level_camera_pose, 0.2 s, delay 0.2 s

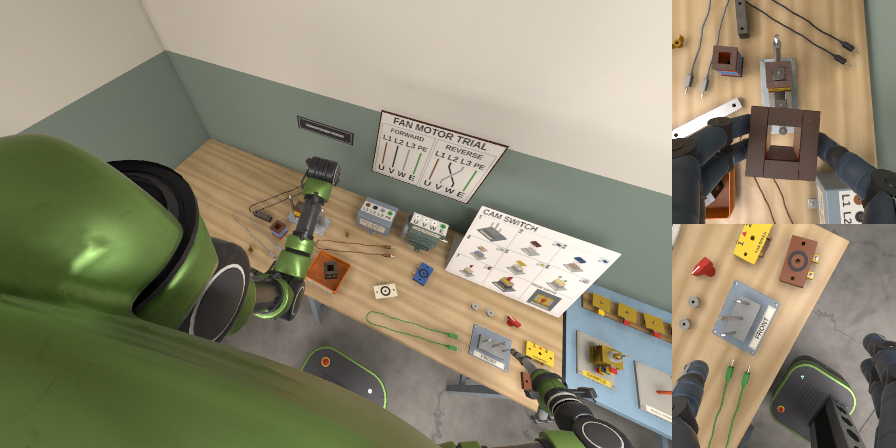R 500 786 -3, 23 97 12, 12 10 -99, 126, tips 0 -75 146, 12 74 147, -12 74 147. L -61 728 603, -30 93 21, 58 0 82, 44, tips 0 30 144, 12 -31 146, -12 -31 146. Camera 983, 0 85 53, 100 0 0
R625697249523597512512510401126t500500500i500500500m500500500 L485682401470593521558500582044t500500500i500500500m500500500

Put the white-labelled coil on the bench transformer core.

L476696406467593517544500590030t500480494i500518496m500517496
